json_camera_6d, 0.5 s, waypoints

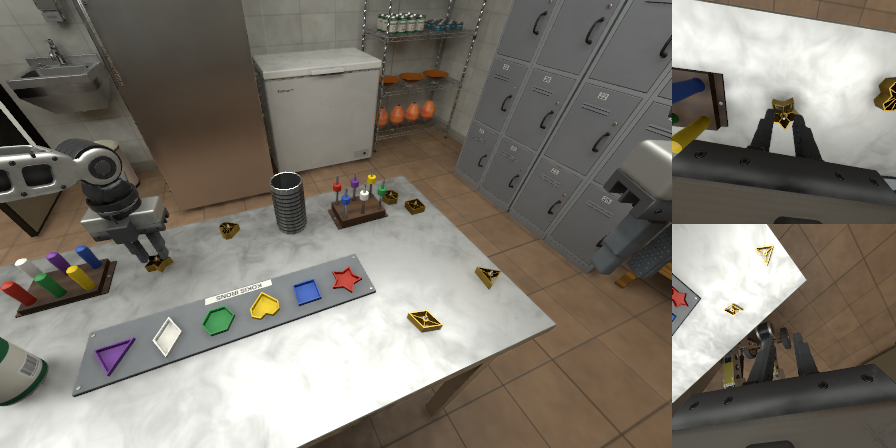R 299 39 278, 0 73 68, 99 9 -10, 26. L -370 60 545, 0 73 68, 96 -18 20, 26. Base. Head 3 43. Camera 451, 0 -73 -68
{"right": {"position": [0.299, 0.039, 0.278], "rotation": [0.128, -0.676, 0.726, 0.992, 0.085, -0.095], "gripper": 0.026}, "left": {"position": [-0.370, 0.060, 0.545], "rotation": [-0.264, -0.658, 0.705, 0.964, -0.177, 0.196], "gripper": 0.026}, "base": [0.000, 0.000, 0.000], "head": [0.051, 0.749]}

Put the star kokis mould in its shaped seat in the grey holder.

{"right": {"position": [0.299, 0.039, 0.278], "rotation": [0.128, -0.676, 0.726, 0.992, 0.085, -0.095], "gripper": 0.026}, "left": {"position": [-0.369, 0.063, 0.547], "rotation": [-0.264, -0.658, 0.705, 0.965, -0.177, 0.195], "gripper": 0.000}, "base": [0.000, 0.000, 0.000], "head": [0.051, 0.749]}
